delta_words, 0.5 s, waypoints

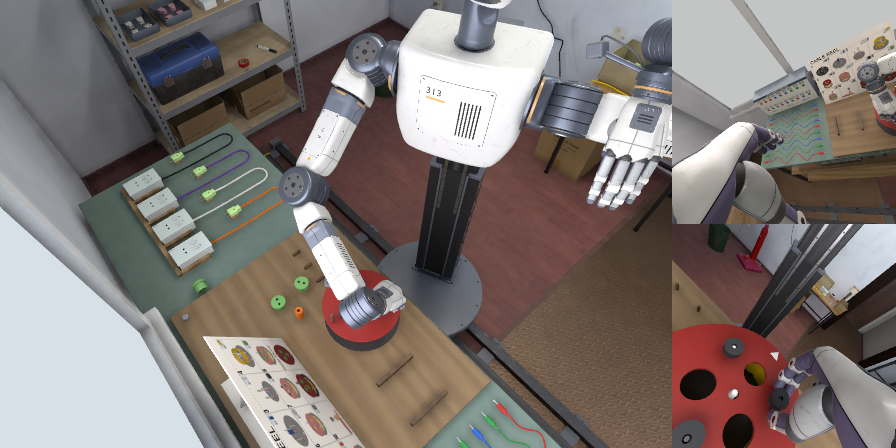R 48 1075 500, 0 100 0, 63 0 77, 22, tips 16 27 125, 24 65 125, 7 64 126, -10 40 66, -22 39 59. L 423 609 522, 0 100 0, 46 0 89, 96, tips 15 12 123, 21 -106 124, 4 -106 125, -13 -107 122, -28 -104 102. Base. Camera 1177, -5 81 58, 100 7 0

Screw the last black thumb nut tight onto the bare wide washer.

R left 1 away 1 cw 4 close 19t503531489i498488496m499487494r500500496l501500497 L away 1
